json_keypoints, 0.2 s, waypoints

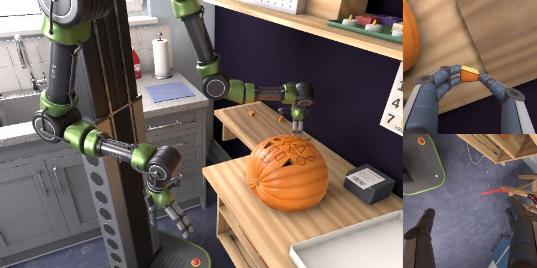R 259 -203 67, 31 -6 -95, 94 -14 31, 126, tips 0 -75 146, 12 74 147, -12 74 147. L 476 490 84, 2 3 -100, -32 95 2, 29, tips 0 23 145, 12 -23 147, -12 -23 147. Base. Camera 646 -719 778, -40 76 -52, 89 47 -1
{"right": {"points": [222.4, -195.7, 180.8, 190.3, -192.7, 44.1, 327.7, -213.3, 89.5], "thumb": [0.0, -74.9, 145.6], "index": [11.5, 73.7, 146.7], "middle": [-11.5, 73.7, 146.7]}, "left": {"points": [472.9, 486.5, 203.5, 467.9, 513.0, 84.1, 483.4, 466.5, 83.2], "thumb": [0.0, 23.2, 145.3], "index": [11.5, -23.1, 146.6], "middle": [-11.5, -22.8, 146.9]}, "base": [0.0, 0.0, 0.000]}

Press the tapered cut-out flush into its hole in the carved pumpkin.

{"right": {"points": [223.1, -195.8, 180.4, 191.0, -192.9, 43.7, 328.4, -213.4, 89.1], "index": [11.5, 73.6, 146.8], "middle": [-11.5, 73.6, 146.8]}, "left": {"points": [473.9, 486.5, 202.8, 471.1, 506.0, 83.2, 481.9, 473.4, 82.6], "thumb": [0.0, 14.2, 143.2], "index": [11.5, -16.7, 145.3], "middle": [-11.5, -15.8, 145.3]}, "base": [43.8, 0.8, -0.001]}
